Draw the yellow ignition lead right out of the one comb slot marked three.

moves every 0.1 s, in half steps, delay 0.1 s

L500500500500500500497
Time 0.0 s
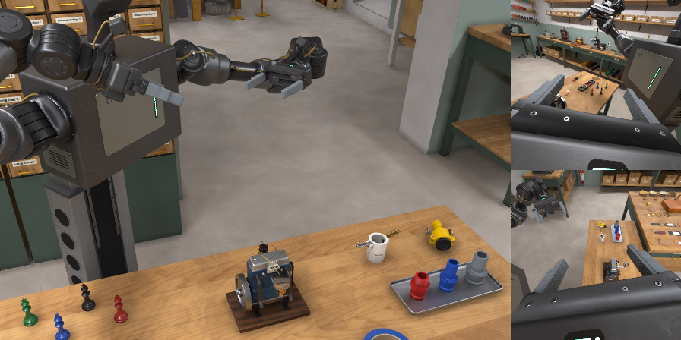C532 R461601475581550530545480413110e374587404 L508628545435507424425510565110e524659648

L500508485504496499500
L502522460510488499492
L502538429516480500500
L505548406520474499494
L506554393522472498500
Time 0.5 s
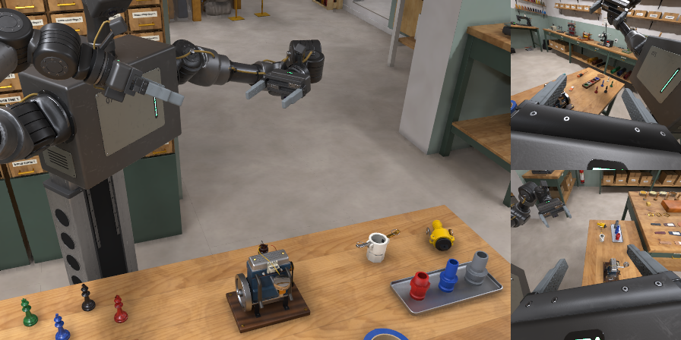C532 R461601475581550530545480413110e374587404 L509633536442513419419505559096e526660644

L507556389522470496495
L505556391522470496500
L505556391522470496495
L505556391524470498500
L507556391524470498495
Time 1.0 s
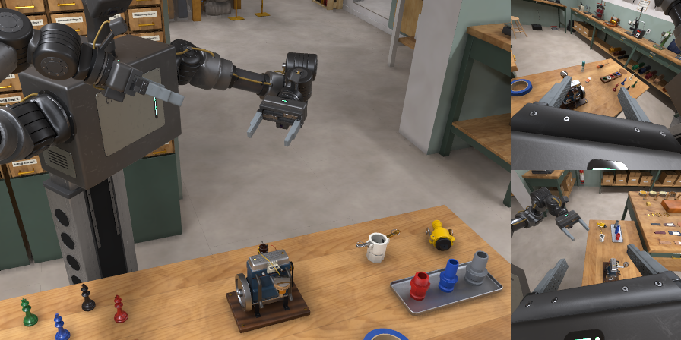C532 R461601475581550530545480413110e374587404 L510646509463529412408498539086e534662623

L507556391524470498500
L506556393522470498494
L506556395522470496500
L506558393524468496495
L507558397526466497500e495468375
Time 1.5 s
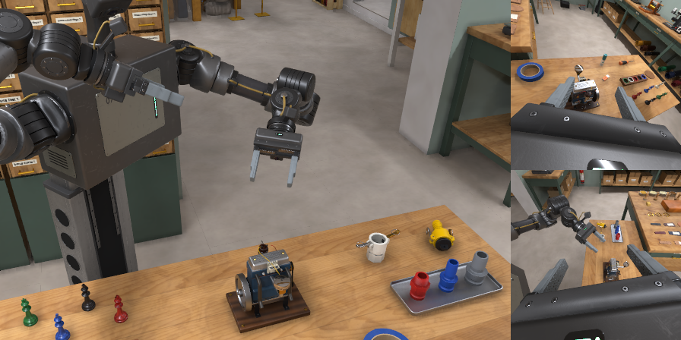C532 R461601475581550530545480413110e374587404 L512660483484547413401494515070e538662594

L505558400526466497500e492454380
L507558407526466497500e488442388
L505556416526466497500e482438391
L507552430524468498500e476438399
L506546445522470496500e473442410
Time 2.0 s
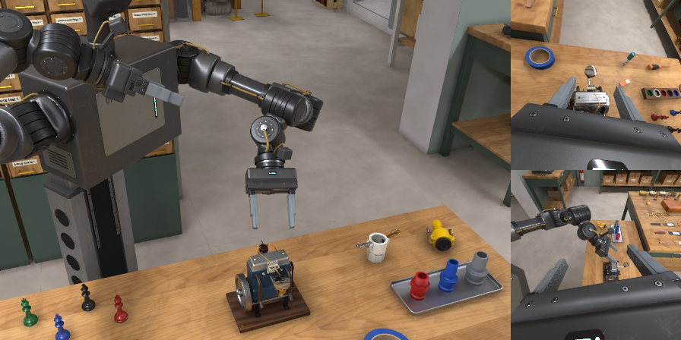C532 R461601475581550530545480413110e374587404 L513674460508565424401495486070e535651566

L506538459520474497500e472444423
L503528472516478498500e476446440
L502518485512486499500e484460461
Le494478483
L500502500502498500500
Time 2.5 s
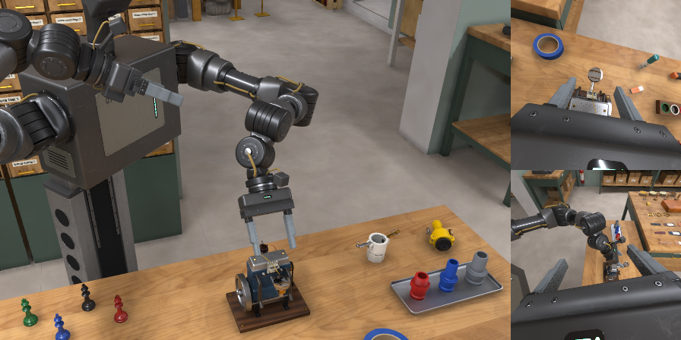C532 R461601475581550530545480413110e374587404 L514682452521574437405500469070e530639549

hold
hold
L503516497500500500460
L507532494500500500460
L508544492500498500460
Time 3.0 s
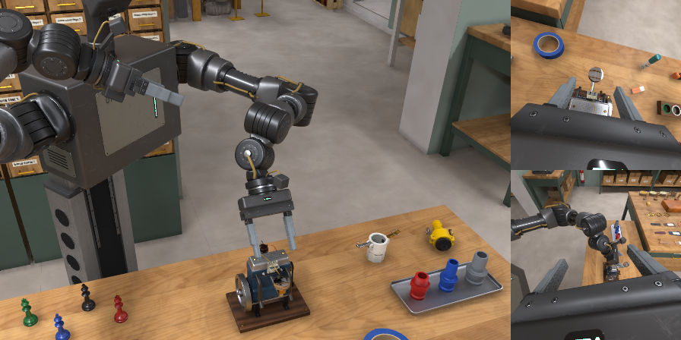C532 R461601475581550530545480413110e374587404 L514684452521575437405500468069e529639548

L508542490500500500460
L504538491500500500467
L502530493
L501520496
L501514496
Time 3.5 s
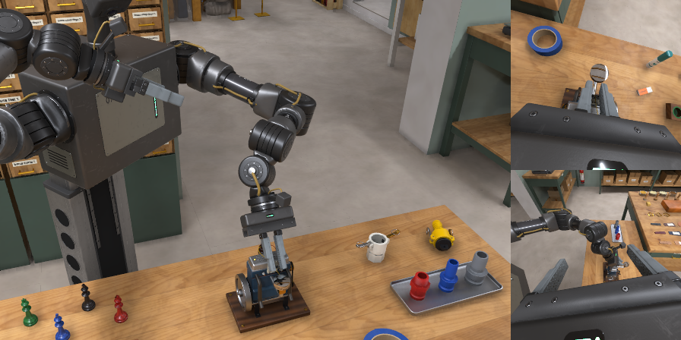C532 R461601475581550530545480413110e374587404 L516693450522575437405500468014e528645549

hold
hold
hold
L500498502498500500486
hold
L500500502500500500500
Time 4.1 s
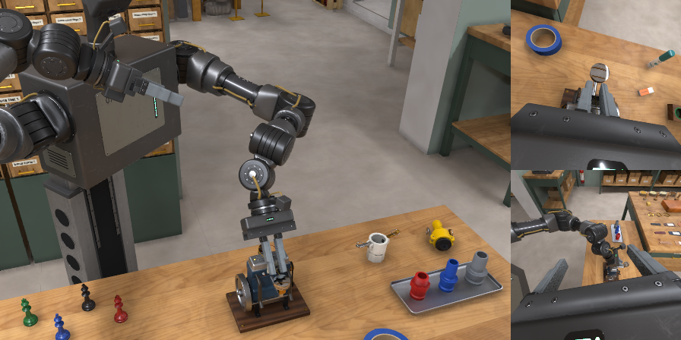C532 R461601475581550531545480413110e374587404 L516694449522574437405500468014e528646549

hold
hold
hold
L500494500
L499484502
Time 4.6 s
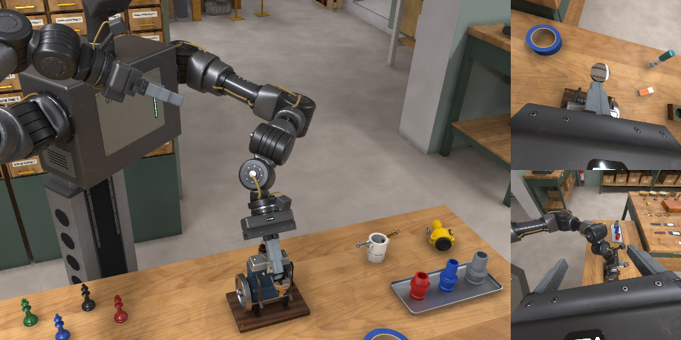C532 R461601475581550531545480413110e374587404 L516694449522574437405500468000e528646549

L497474503
L495466503
L485468500500506500500
L470472495500518500500
L449484493500528500500
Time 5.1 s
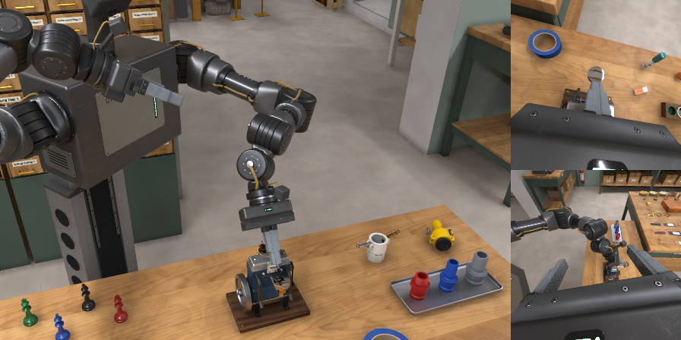C532 R461601475581550531545480413110e374587404 L514688450520574436405500470000e529643548

L430494493500536500500
L422508501500538500500
L425516513500540500500
L438524522500540500500
L456530524500536502500
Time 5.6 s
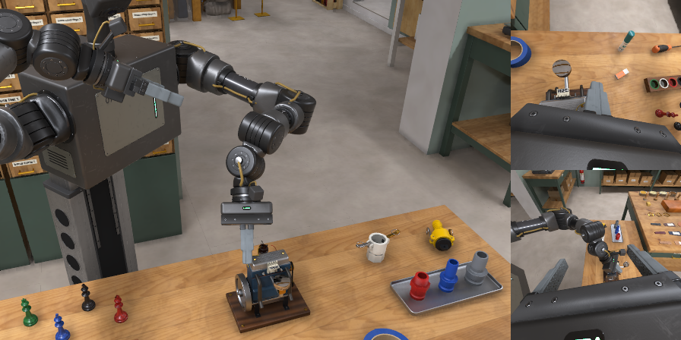C532 R461601475581550531545480413110e374587404 L497688450500574433400501500000e528644548

L472530522500528502500
L485524514500520502500
L491516506500512500500
hold
L498502500
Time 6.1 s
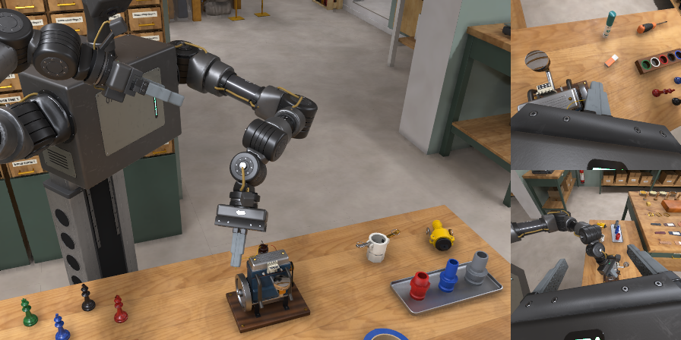C532 R461601475581550531545480413110e374587404 L492694454487575435402500519000e530649553

hold
hold
L500500502500500500514
hold
L500500500
hold
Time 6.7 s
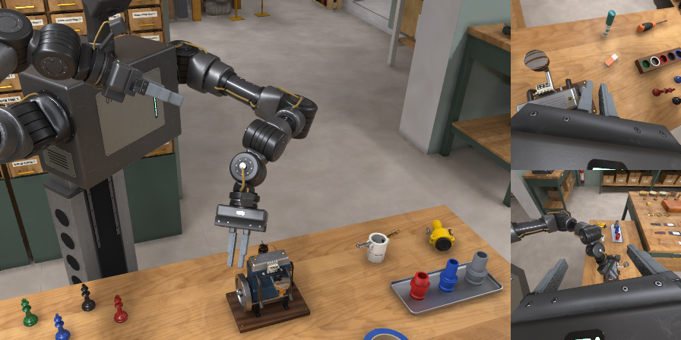C532 R461601475581550530545480413110e374587404 L492694454487575435402500519014e530649553

L500488500500500500519
L499468502
L497442505500500500528
L496422509
L496414516500500500523
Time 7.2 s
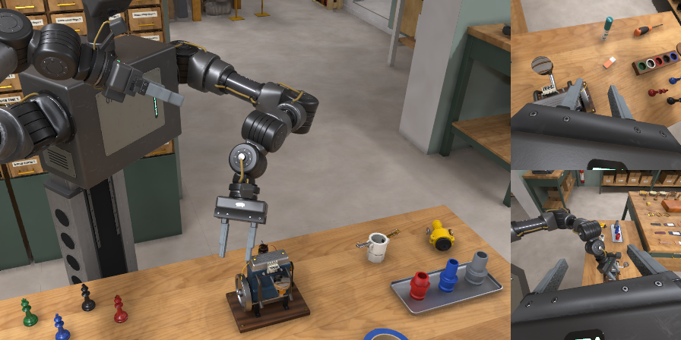C532 R461601475581550531545480413110e374587404 L492687454487575435402500519054e530646552

L496416517
L494430518
L495442514
L497462511
L499480504
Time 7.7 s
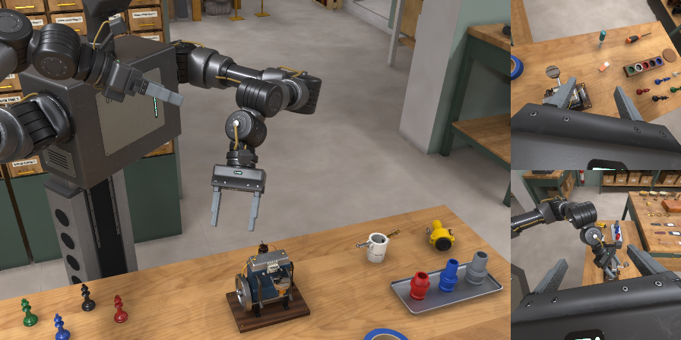C532 R461601475581550531545480413110e374587404 L491669458487574434402500519070e532632552

hold
hold
hold
hold
hold
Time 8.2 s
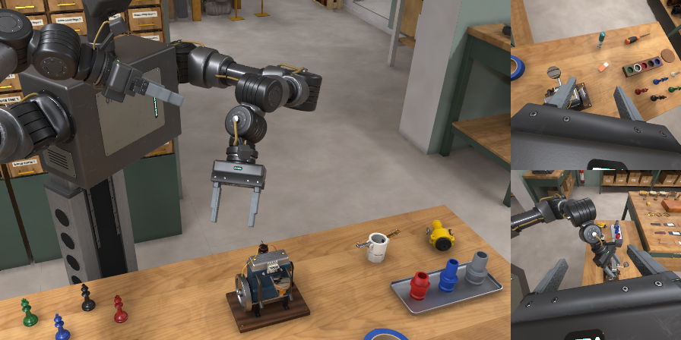C532 R461601475581550530545480413110e374587404 L490668458487574435402500519070e532630552

hold
hold
hold
hold
hold
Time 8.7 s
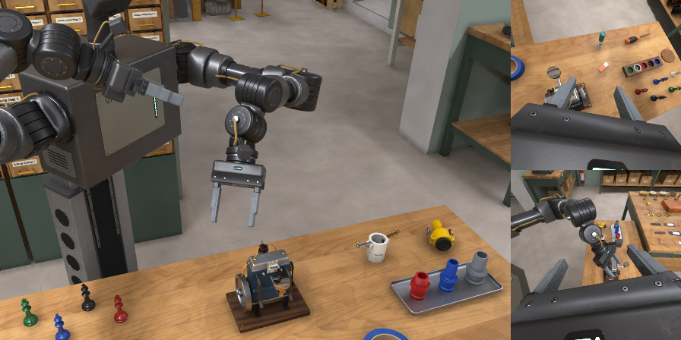C532 R461601475581550530545480413110e374587404 L490668458487574435402500519070e532630552

done
